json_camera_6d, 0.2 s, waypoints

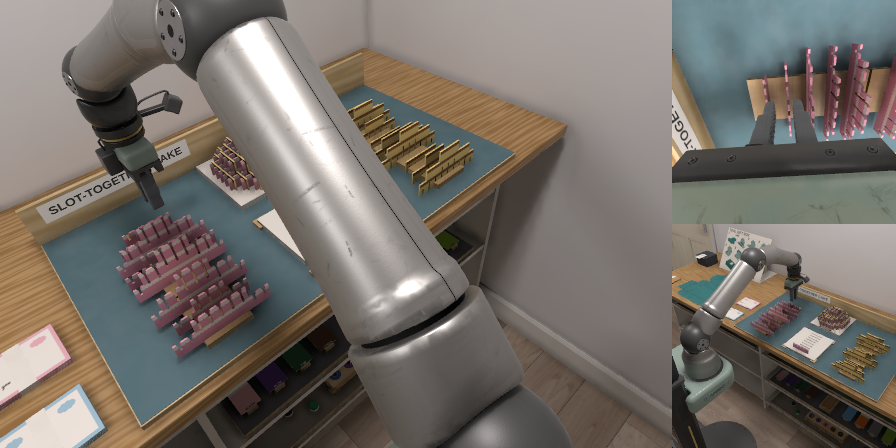R -312 -45 787, 8 72 68, 66 48 -58, 20. Base. Camera 600, -8 -72 -69
{"arm": {"position": [-0.312, -0.045, 0.787], "rotation": [0.748, -0.499, 0.436, 0.658, 0.476, -0.584], "gripper": 0.020}, "base": [0.000, 0.000, 0.000]}

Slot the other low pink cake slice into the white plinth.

{"arm": {"position": [-0.344, -0.030, 0.807], "rotation": [0.749, -0.499, 0.437, 0.658, 0.481, -0.579], "gripper": 0.020}, "base": [0.000, 0.000, 0.000]}
